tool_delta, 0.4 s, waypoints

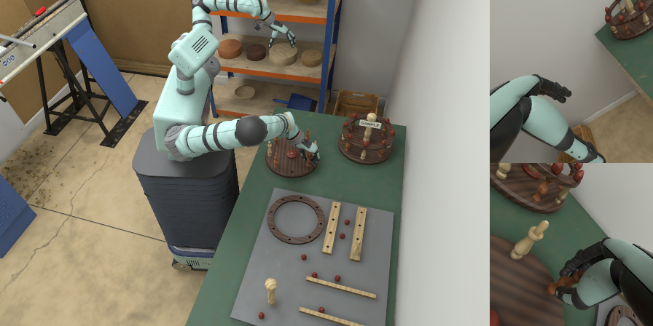R 166 1071 943, 0 100 0, 93 0 -36, 12, tips 13 26 104, 20 50 105, 5 51 105. L 92 867 1438, 0 100 0, -99 0 10, 81, tips 13 10 103, 18 -89 104, 3 -90 105. Base. Camera 2014, -6 75 66, 100 8 0

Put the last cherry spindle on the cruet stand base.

R500499506500500500488t500511496i499495498m500494498 L500500500
